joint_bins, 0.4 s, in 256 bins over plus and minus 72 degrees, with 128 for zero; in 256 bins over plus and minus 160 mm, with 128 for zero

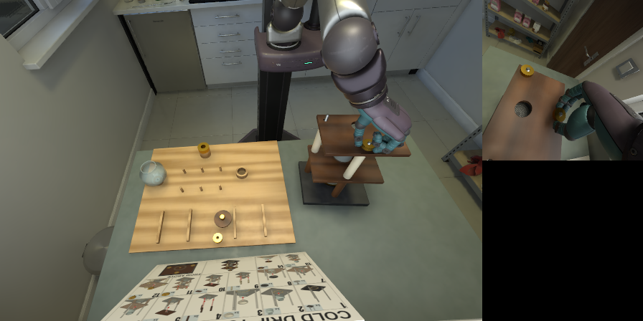R joints -2 42 -7 63 43 67 -85, 662 89 277, 0 0 -100, 38 93 0, 22, tips 14 26 125, 24 64 126, 7 63 126, -10 40 66, -21 39 60. Torso joints 763. Base. Camera 957 -191 662, -58 -2 -82, 5 100 -5

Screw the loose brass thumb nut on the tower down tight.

89 118 92 151 113 86 211 14 129 140 124 127 122 127 128 123 127 128 128 124 128 128 125 128 128 128 128
